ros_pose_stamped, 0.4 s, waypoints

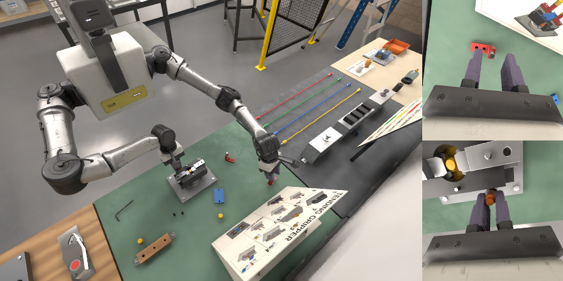R 455 36 89, 31 0 -95, -1 -100 0, 13. L 739 349 88, 40 8 -91, 20 -98 0, 32. Base. Camera 893 -89 868, -47 34 -81, 59 81 0
right_pose: {position: {x: 0.4553, y: 0.0358, z: 0.0891}, orientation: {x: 0.988, y: -0.003, z: 0.157, w: 0.000}}
right_gripper: {position: 0.0125}
left_pose: {position: {x: 0.7390, y: 0.3487, z: 0.0881}, orientation: {x: -0.973, y: -0.100, z: -0.206, w: 0.022}}
left_gripper: {position: 0.0318}
base: {forward: 0.0000, left: 0.0000, turn_left: 0.000}

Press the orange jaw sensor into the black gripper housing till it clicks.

right_pose: {position: {x: 0.4550, y: 0.0359, z: 0.0843}, orientation: {x: 0.987, y: -0.002, z: 0.158, w: 0.000}}
right_gripper: {position: 0.0000}
left_pose: {position: {x: 0.7392, y: 0.3486, z: 0.0883}, orientation: {x: -0.974, y: -0.094, z: -0.203, w: 0.022}}
base: {forward: 0.0000, left: 0.0006, turn_left: 0.001}
